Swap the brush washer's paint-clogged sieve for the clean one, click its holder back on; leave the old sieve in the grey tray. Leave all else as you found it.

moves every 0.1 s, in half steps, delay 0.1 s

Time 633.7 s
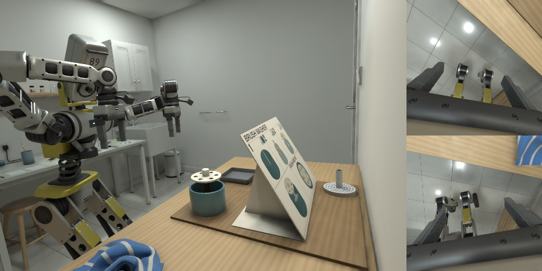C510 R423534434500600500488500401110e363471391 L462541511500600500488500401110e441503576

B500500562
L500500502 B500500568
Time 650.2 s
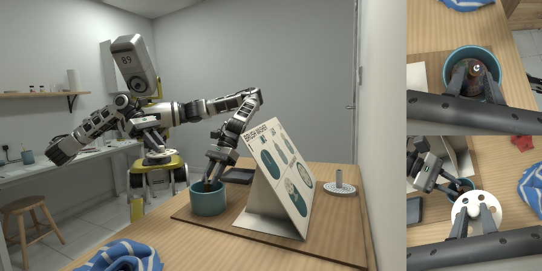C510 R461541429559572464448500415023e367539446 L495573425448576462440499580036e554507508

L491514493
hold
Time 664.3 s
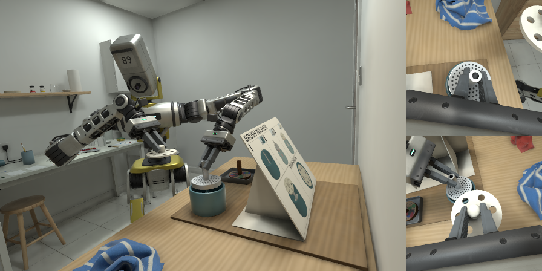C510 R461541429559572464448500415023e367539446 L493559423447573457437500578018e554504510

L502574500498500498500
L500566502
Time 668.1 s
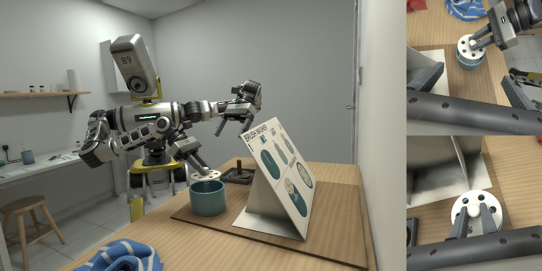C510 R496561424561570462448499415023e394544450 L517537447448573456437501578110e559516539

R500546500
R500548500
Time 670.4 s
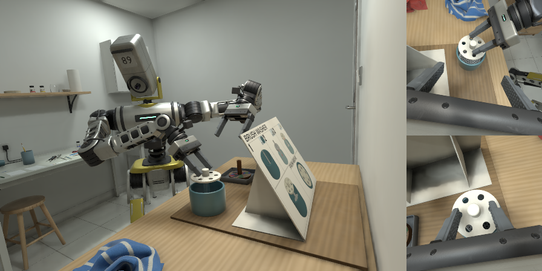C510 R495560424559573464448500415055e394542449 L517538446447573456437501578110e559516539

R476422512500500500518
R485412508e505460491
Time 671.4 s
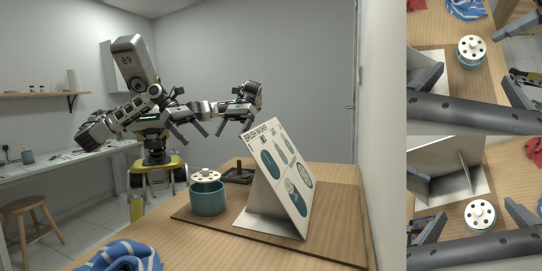C510 R492534427559572464448501415110e395528446 L517538446447573456437501578110e559516539

hold
hold
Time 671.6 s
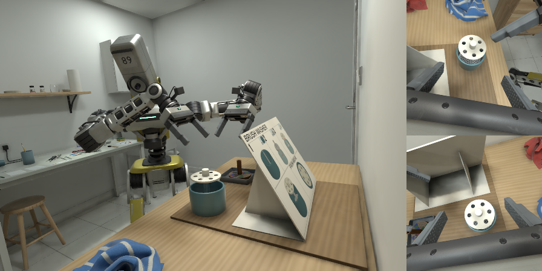C510 R491534426559572464448501415110e395528446 L517538446447573456437501578110e559516539

hold
hold
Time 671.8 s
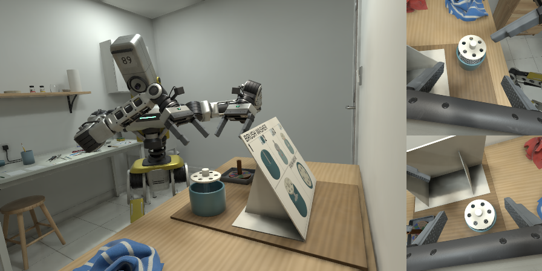C510 R491534426559572464448501415110e395528446 L517538446447573456437501578110e559516539

hold
hold
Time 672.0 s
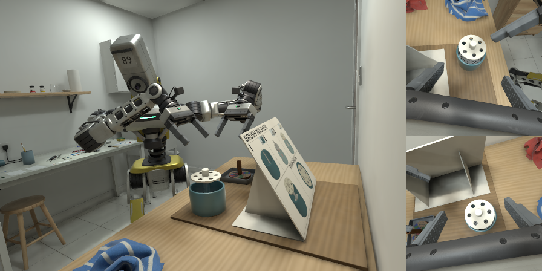C510 R491534426559572464448501415110e395528446 L517538446447573456437501578110e559516539

done
